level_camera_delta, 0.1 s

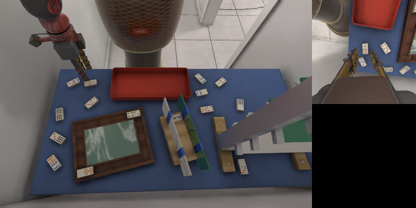R -251 533 372, 0 100 0, 22 0 -98, 40. Base. Camera 1374, 3 91 41, 100 -4 0

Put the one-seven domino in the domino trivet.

R500505500500500500500 B500500500
